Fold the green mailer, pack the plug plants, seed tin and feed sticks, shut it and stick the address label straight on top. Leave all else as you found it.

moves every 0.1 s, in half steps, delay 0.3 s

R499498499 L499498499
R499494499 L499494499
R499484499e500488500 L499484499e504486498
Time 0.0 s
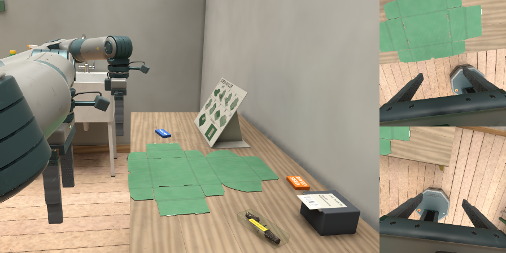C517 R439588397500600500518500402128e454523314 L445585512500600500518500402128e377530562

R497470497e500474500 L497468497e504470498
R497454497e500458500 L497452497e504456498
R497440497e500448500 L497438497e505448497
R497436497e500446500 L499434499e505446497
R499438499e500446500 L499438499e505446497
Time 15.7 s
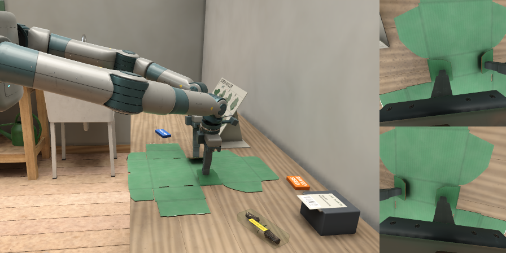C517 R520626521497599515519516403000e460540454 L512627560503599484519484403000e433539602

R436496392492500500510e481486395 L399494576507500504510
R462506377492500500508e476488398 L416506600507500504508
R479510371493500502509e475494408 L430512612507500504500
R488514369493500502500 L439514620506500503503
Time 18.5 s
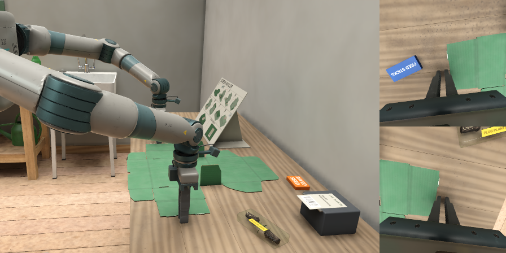C517 R501634455500600500519500402014e444536399 L470634612500600501519500402013e402533652

R495460514 L502462480e510478495
R491450522 L503450479
R492448527 L504446471
R492450533 L504450466
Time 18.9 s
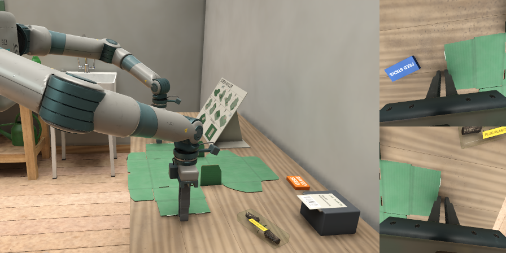C517 R501633456500600498519498402013e445536399 L470633611500600502520502402013e403533651

R491454537 L506454460
R490458544 L507460456
R489464549 L507464450
R491460540e511480515 L508460459
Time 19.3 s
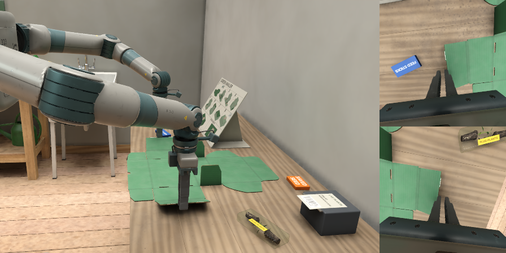C517 R500624458500600498519498402013e445532399 L471624608500600502520502402012e404528651

R494450519 L503450479
R476452506 L481452483
R441466503 L446466473
R400486510 L412486451
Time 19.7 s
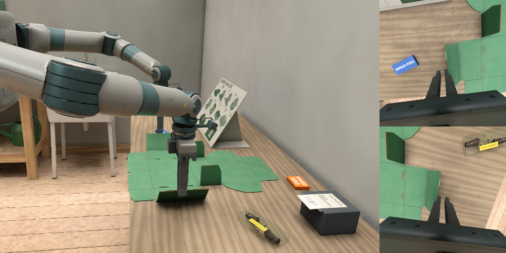C517 R499617464500600499519499402014e447529401 L472617603500600501520501402013e406524649

R380502514 L396500439
R384520519e482510476 L400518435e492510509
R398542524e494516492 L413542438e501522496
R419564527e502528507 L435566447e512536487
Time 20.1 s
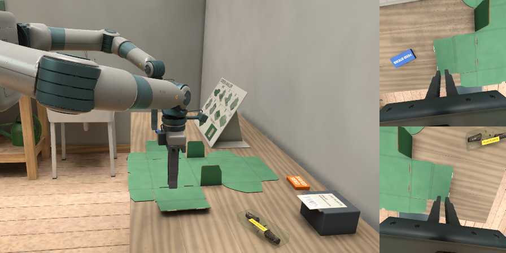C517 R490612465501600500519500402014e444526396 L463613598501600500519500402014e403522652

R445580526e505546515 L458582457
R466582523e507548519 L478582467
R481572515 L489572477
R489556512 L495556485
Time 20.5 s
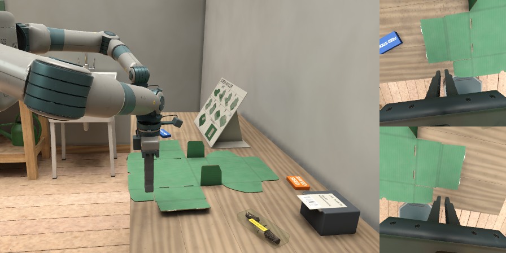C517 R473620469501600500519500402014e442528393 L450620588501600501519500402014e402524653

R493542507 L498542493
R495528509 L498528493500500500500
R496514513 L501514487
R495504517 L502504483
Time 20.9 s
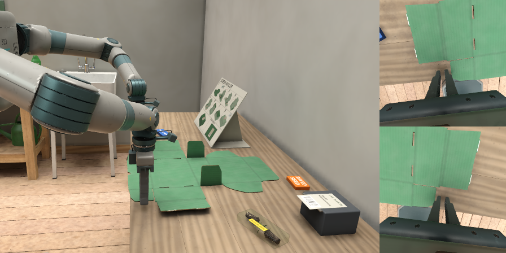C517 R470632472500600500519500402014e443535396 L448632584500600500519500402014e404532650

R494502522 L503504476
R495498520 L503500476
R497490516 L503492481
R496478513 L502480483
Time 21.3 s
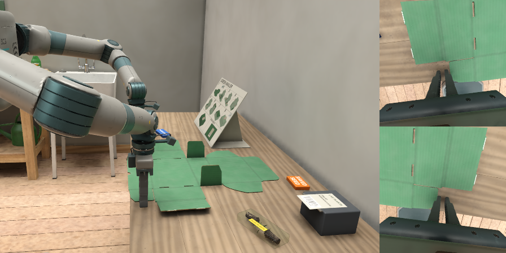C517 R470634474500600500519500402014e444537398 L448634583500600501519501402013e405534648

R497464516 L502466480
R494452522 L503454476
R492450527 L504450471
R490452532 L504452469
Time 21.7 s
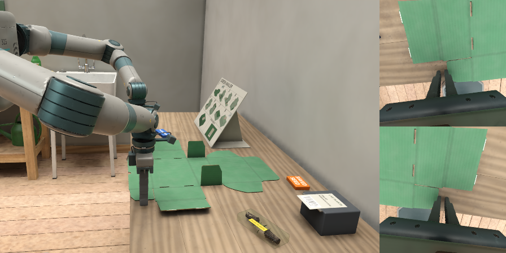C517 R470633474500600498519498402012e444537399 L449633582499600502520502402012e407534647

R489458536e514480518 L505456464
R491472525 L503470476
R497492497 L497492503
R501518474 L493518526
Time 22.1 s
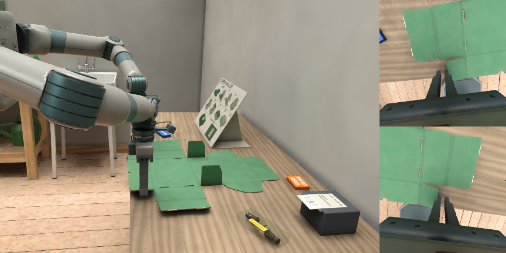C517 R470625477501600498519498402012e445534400 L449625579500600502519502402012e408530647

R505534461 L491534537
R504542466 L490542532e481518515
R500552479 L491552519
R499546499 L496546502
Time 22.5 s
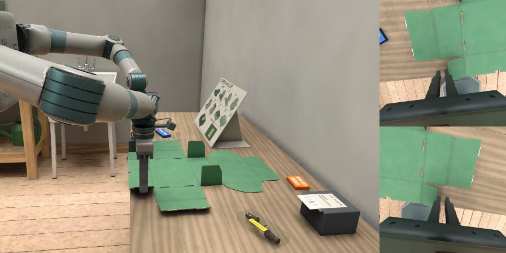C517 R470624476500600499519499402014e445532399 L449624580500600501519501402014e407529647

R495528514 L502526486
R494494527 L504494474
R492464533 L505464470
R489446539 L506446463
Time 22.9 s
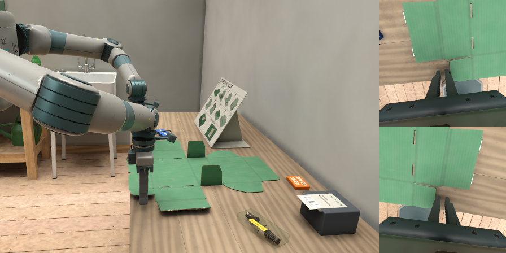C517 R470632473500600500519500402014e443536397 L448632583500600500519500402014e405532649

R487442550 L509442451
R485450559e526478540 L511450440
R484460566 L512460433
R481474575504498501500 L513474423
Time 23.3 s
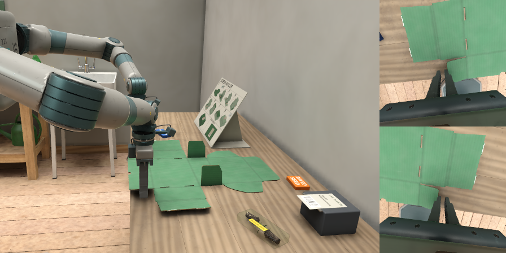C517 R469627477500600499519499402013e445535400 L449627579500600501519501402013e408531647

R483486579504500501500 L515486420496500499500
R482496583509500502500 L515496417491500498500e537506453
R479510583514500502500 L514512416484500497500
R480528579519500503493 L513528420483500495493
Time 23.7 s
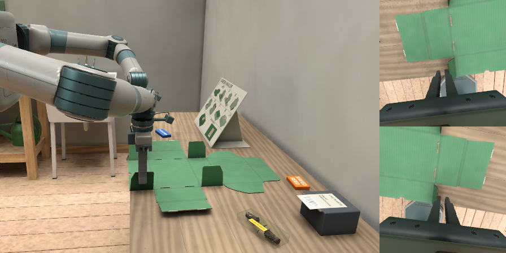C517 R467621488500600500520500402014e449532406 L451621568500600500519500402014e413528641

R483544570521500503500 L512546430480500495500
R488552556519500503495 L510552444481500497495
R491552537516500503500e495540509 L506552463483500495500
R493540523511500502500 L503540479
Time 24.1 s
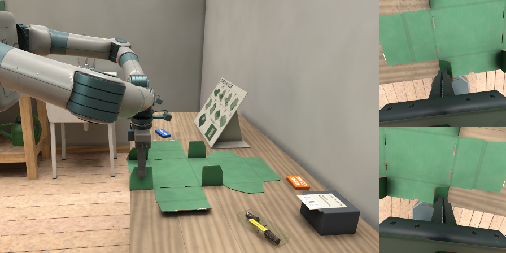C517 R464623502498600508519508402004e452535414 L454623554501600493519493402004e419531634

L498524490493500496500
hold
R497502500
hold
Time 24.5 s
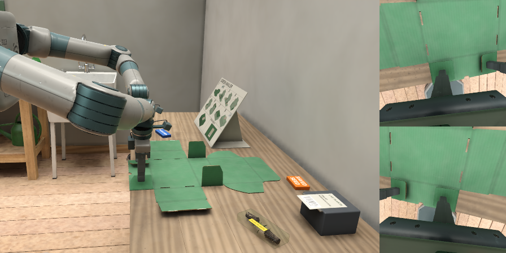C517 R463631508497599515519516403000e452542416 L455631548503599485519484403000e418539632

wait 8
R497496500500498500500 L499496499
R500464503497486497500 L504466498503500503500
R503430503494472495500 L513434498506500503500
R503412500494460495500 L537420501511500502500
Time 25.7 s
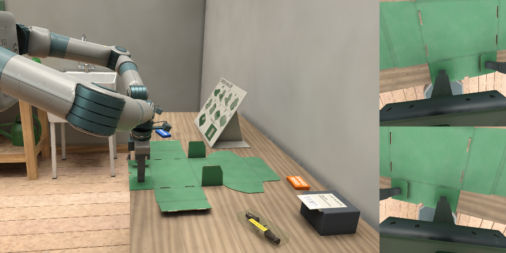C517 R463632508497599517519517403000e452543416 L455632548504599483519483403000e418540632

R502418491494456495500 L560430502516500503500
R501434484496454496500 L585454507519500503500
R500446479496452496510 L598476507520500505535
R499456477496452496507e503464494 L600500499517500502500
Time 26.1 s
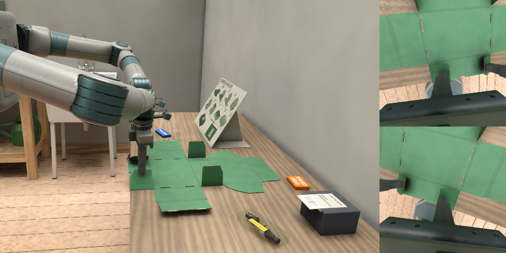C517 R464622508497599514534514407000e453538417 L459623548503599487519487403000e420535631

R497464479496452496500e503466497 L594520485514500502540
R496472480496454496507 L580542470508500500540
R498476482497454497517 L567558461504500498540
R496484483497454497500 L545566468501500499540
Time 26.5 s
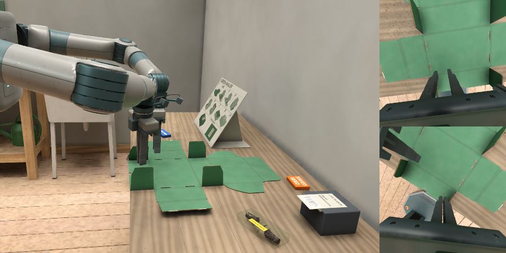C517 R464613505496599510559511420004e454531416 L475619548500600498519498402040e427530619

R498486485498454496512 L523568480500500497540
R498490487497454495500 L508560494500500497519
R498492487497452495514 L500548500
R497496489496452496500 L499532501
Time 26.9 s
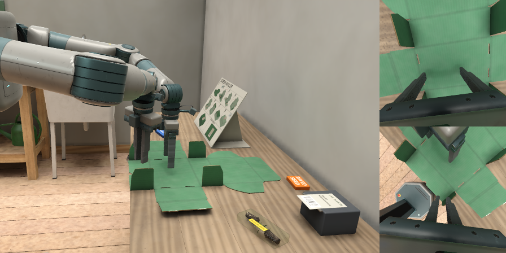C517 R464609502495600507578508438033e454526415 L486628542499600500519500402120e432535605

R498500490497452497513 L497534503
R501504490497454497500e501492501
R504504490497454497514
R505502491498454496500
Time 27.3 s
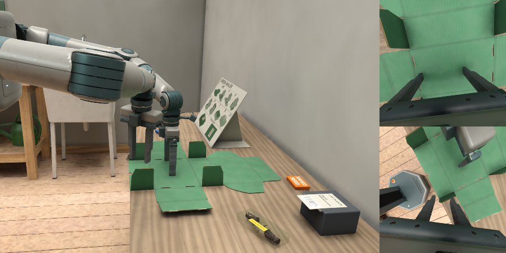C517 R463608500497600505592505462060e454525414 L487633541500600500519500402128e433539602

R502502491498454496514
R502502491497454495500 L497534503
R501502490496454496508
R502502491497460497500
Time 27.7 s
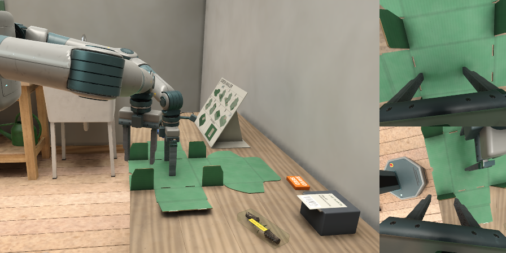C517 R463609498498600503599503488087e454524414 L487633541500600500519500402128e433540602

R503502494499468499500
R503500497499480499500
hold
hold
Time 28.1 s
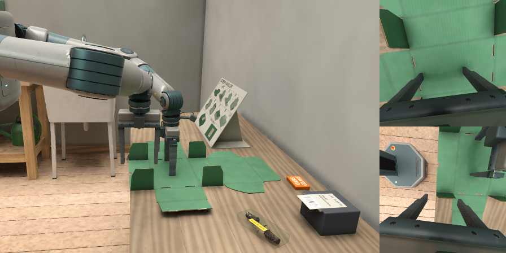C517 R463609496499600501599500513096e454524414 L487633541500600500519500402128e433540602

hold
hold
hold
R501502501
R504504501
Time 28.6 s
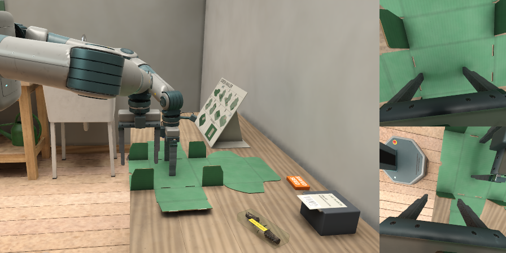C517 R464609496500600500598500520096e454523414 L487633541500600500519500402128e433540602

hold
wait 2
R503514503
R506528503
R509550502
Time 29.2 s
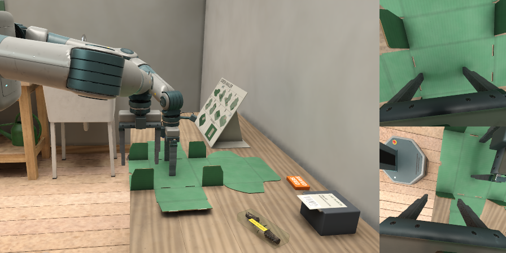C517 R464610496500600500598500520096e454524414 L487633541500600500519500402128e433540602

R511562502e502528510
R510564504
R510552504
R517530505
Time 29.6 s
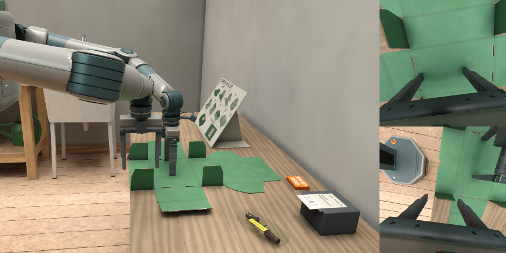C517 R465615496500600500598500520096e454526415 L487633541500600500519500402128e433540602

R524506506
R533480508501500499500
R540462509
R546454509500500497500
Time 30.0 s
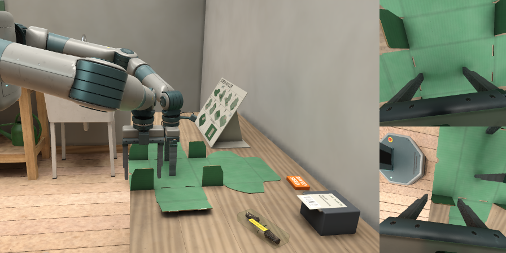C517 R467623497500600500598500520096e454530417 L487633541500600500519500402128e433540602

R553454510501500496500
R562460512
R567468515
R573482514501500493500
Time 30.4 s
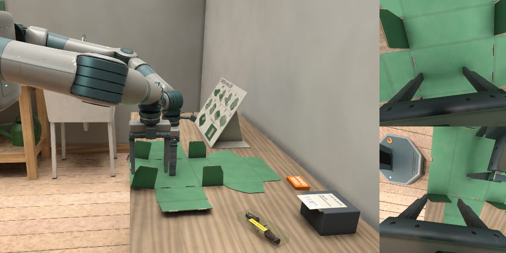C517 R473617498500600500598500520097e455528418 L487633542500600500520500402127e433540602

R576492514
R579502514
R577514513501502490500e510500533 L496534502
R573524514e507510531
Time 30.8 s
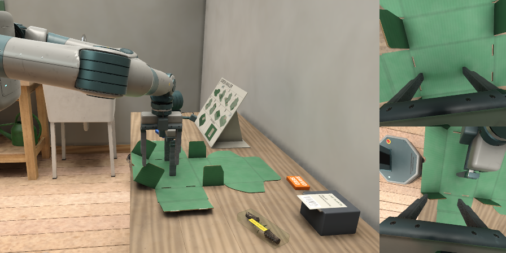C517 R482611500500600501598500520097e456525421 L487633542500600500520500402127e433540601

R569532513e506516529
R560534511501500493500e506522529
R549530509e504518522
R531510504e502504510
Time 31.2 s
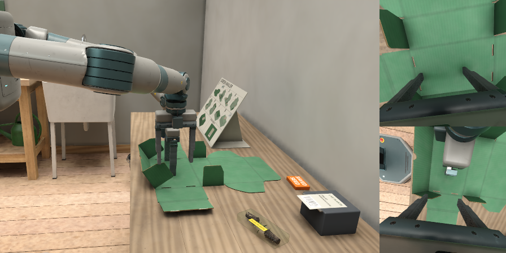C517 R494610502502600501598498519096e458524426 L487633542500600500520500402127e433540601

R520486502500500494509
R531472504
R556466510501500499514
R579478517500500503500
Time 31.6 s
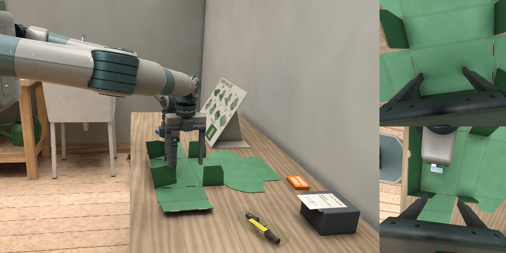C517 R501612504503600501598497520096e459526431 L487633542500600500520500402127e433540601

R589492521499500504510
R590512519499500504500
R582528517499500504500
R556554510
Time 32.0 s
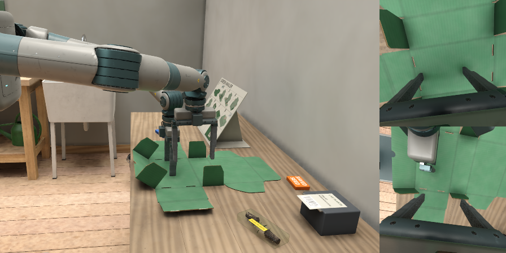C517 R510607505502600501598497520126e460524435 L487633542500600500520500402127e433540602

R527576506e497544551
R504580501
R496568499
R486538498
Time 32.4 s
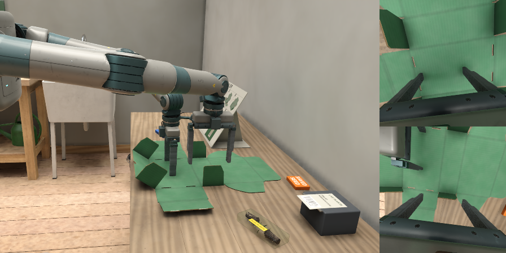C517 R523612508499600501598501520126e461529450 L487633542500600500520500402127e433540602

R473512494499500501500
R466478493497500506500
R460456491496500513500
R451446489497500519500
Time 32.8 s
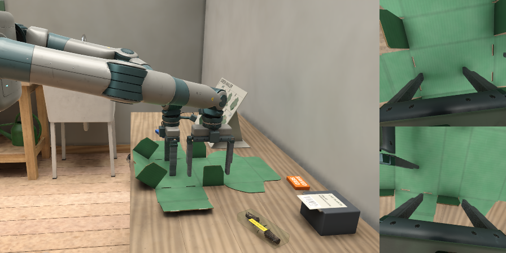C517 R521623507500600500598500520126e460535453 L487633542500600500520500402127e433540602

R441446488497500521500
R431452487496500523500e502474483
R425460484496500523500e502478480
R420476485495500520500e498486472
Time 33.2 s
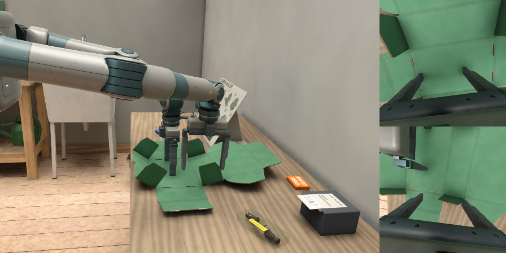C517 R516615506495600499598505520127e461531448 L487633542500600500520500402127e433540602

R418490483497500516500e496494462
R418504483498500511500
R418514483
R421522483
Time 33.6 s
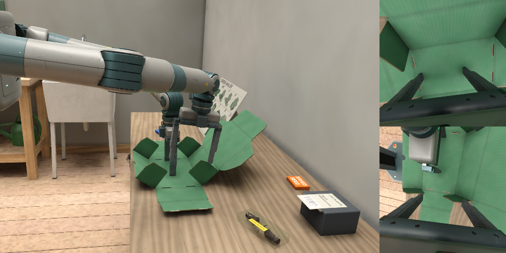C517 R504608504486599497597514519126e461526443 L487633542500600500520500402127e433540602

R427524486
R446524489500500497500
R467520495502500489500
R490514499
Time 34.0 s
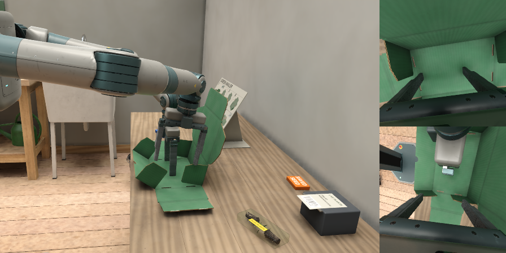C517 R492610502484599497597517519126e459526434 L487633542500600500520500402127e433540602

R506506503501500499500
R520504505499500507500
R529506507499500510484
R534510507497500506500e506504532
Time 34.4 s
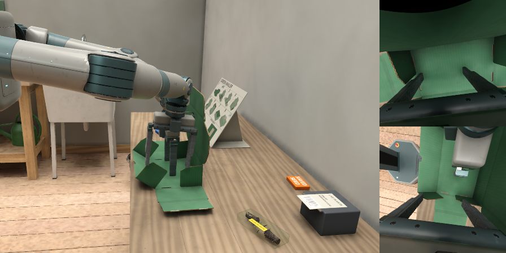C517 R486612501489599498598511519126e458527427 L487633542500600500520500402127e433540602

R534518507499500499471e506502527
R531522504501500490500
R521524503502500486483
R518526500503498484500
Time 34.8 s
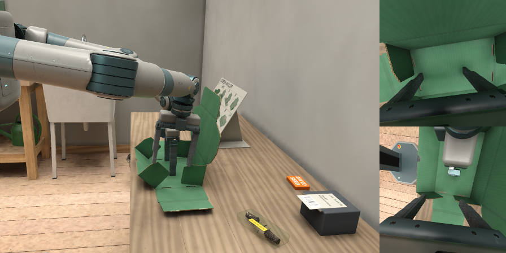C517 R490611502486599498597514519094e459527431 L487633542501600500520500402127e433540601

R514524502503498484492
R513526501504500487500
R510526501502500489492
R508530500
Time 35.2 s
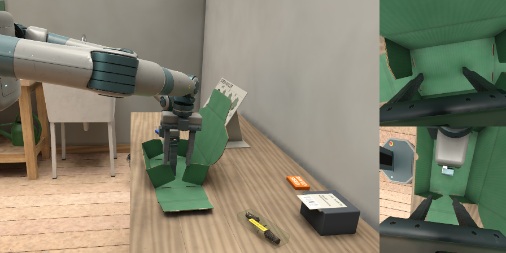C517 R494612502494600499598506519058e459526431 L487633542500600500520500402127e433540601

R506530500501500496492
R503534500
R503534500500500500492
R501538499
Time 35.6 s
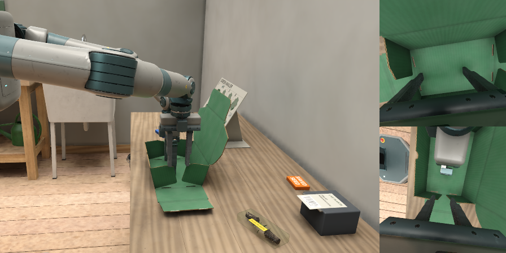C517 R496613503500600500598500519040e458526429 L487633542501600500520500402127e433540601

R501536499499500501490
hold
hold
hold
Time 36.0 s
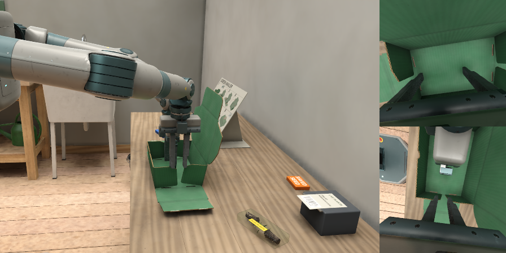C517 R496615503501600500598499519019e458527429 L487633542501600500520500402127e433540601

L499508501
L503480503501500501475
L506436505
L508390509500498500460
L501364523499500499460e499412540
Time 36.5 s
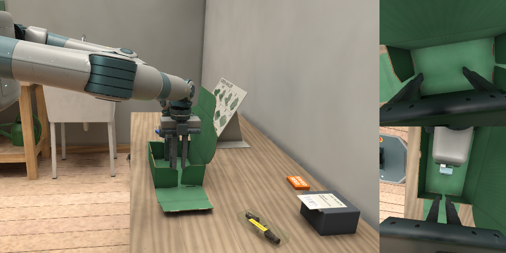C517 R496615503500600500598500519018e458528429 L487633542500600500520500402125e433540601

L492370541500500500460
L481406575500500500468
L473446605500500503489
L467482629
